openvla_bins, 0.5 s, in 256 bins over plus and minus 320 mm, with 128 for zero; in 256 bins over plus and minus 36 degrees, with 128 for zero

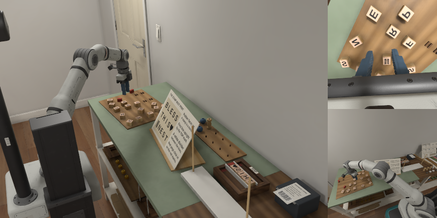R -226 -105 2039, 6 89 45, 35 -44 82, 36. Base. Camera 978, -5 -89 -46

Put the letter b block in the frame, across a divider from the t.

92 136 159 127 107 118 83 128 128 128
